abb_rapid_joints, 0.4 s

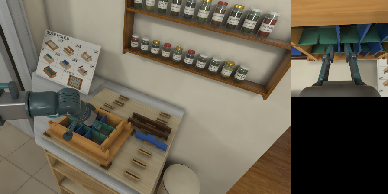R joints 47 88 48 47 22 -68 -51, 537 -408 84, 48 -1 -88, 1 100 0, 26. Torso joints 615. Camera 142 -755 639, 76 26 -60, 42 -90 13
MoveAbsJ [47.1,87.8,47.9,47.0,22.0,-68.4,-51.4], vmax, fine, tool0;
g_MoveTo 26.0;
Set_torso [614.8];

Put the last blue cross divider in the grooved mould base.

MoveAbsJ [47.0,91.0,51.7,50.8,19.6,-69.5,-44.5], vmax, fine, tool0;
